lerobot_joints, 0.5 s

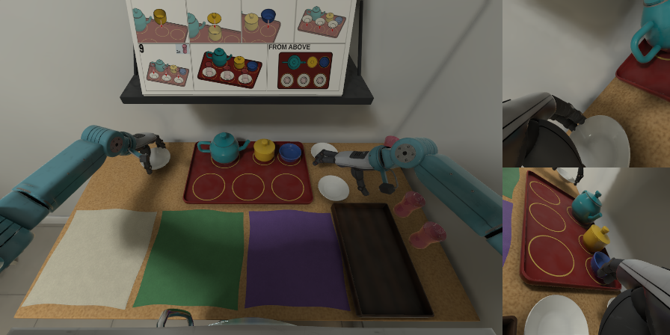R joints 34 45 -37 86 71 -55 -31, 509 -265 62, 2 1 -100, 67 74 2, 96, tips 15 -36 107, 21 130 107, 4 130 108. L joints 45 37 -44 65 46 -44 8, 610 328 43, 4 0 -100, -99 15 -4, 90, tips 15 7 124, 21 -100 125, 4 -98 125. Torso joints 365. Base. Head 0 52. Camera 124 0 614, 61 0 -79, 0 -100 0
{"right_j1.pos": 34.2, "right_j2.pos": 44.9, "right_j3.pos": -37.2, "right_j4.pos": 86.4, "right_j5.pos": 70.5, "right_j6.pos": -54.8, "right_j7.pos": -31.5, "right_grip.pos": 100, "right_thumb_x.pos": 14.9, "right_thumb_y.pos": -36.1, "right_thumb_z.pos": 106.5, "right_index_x.pos": 21.2, "right_index_y.pos": 129.5, "right_index_z.pos": 106.9, "right_middle_x.pos": 4.0, "right_middle_y.pos": 130.2, "right_middle_z.pos": 108.2, "left_j1.pos": 45.2, "left_j2.pos": 36.8, "left_j3.pos": -43.7, "left_j4.pos": 65.0, "left_j5.pos": 46.0, "left_j6.pos": -44.2, "left_j7.pos": 8.3, "left_grip.pos": 94, "left_thumb_x.pos": 15.4, "left_thumb_y.pos": 6.8, "left_thumb_z.pos": 124.5, "left_index_x.pos": 21.3, "left_index_y.pos": -99.6, "left_index_z.pos": 125.4, "left_middle_x.pos": 3.9, "left_middle_y.pos": -97.6, "left_middle_z.pos": 125.2, "t1.pos": 364.8, "forward.pos": 0.0, "left.pos": 0.0, "turn_left.pos": 0.0, "pan.pos": 0.1, "tilt.pos": 52.1}

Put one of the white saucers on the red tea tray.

{"right_j1.pos": 34.2, "right_j2.pos": 44.9, "right_j3.pos": -37.2, "right_j4.pos": 86.4, "right_j5.pos": 70.5, "right_j6.pos": -54.8, "right_j7.pos": -31.5, "right_grip.pos": 100, "right_thumb_x.pos": 14.8, "right_thumb_y.pos": -36.1, "right_thumb_z.pos": 106.5, "right_index_x.pos": 21.1, "right_index_y.pos": 129.5, "right_index_z.pos": 106.8, "right_middle_x.pos": 4.1, "right_middle_y.pos": 130.0, "right_middle_z.pos": 108.2, "left_j1.pos": 41.1, "left_j2.pos": 41.4, "left_j3.pos": -45.0, "left_j4.pos": 77.9, "left_j5.pos": 51.7, "left_j6.pos": -46.0, "left_j7.pos": 2.1, "left_grip.pos": 79, "left_thumb_x.pos": 15.5, "left_thumb_y.pos": -4.3, "left_thumb_z.pos": 126.7, "left_index_x.pos": 20.6, "left_index_y.pos": -90.9, "left_index_z.pos": 126.8, "left_middle_x.pos": 4.0, "left_middle_y.pos": -96.0, "left_middle_z.pos": 125.3, "t1.pos": 364.9, "forward.pos": -0.1, "left.pos": 0.0, "turn_left.pos": 0.0, "pan.pos": 0.1, "tilt.pos": 52.0}
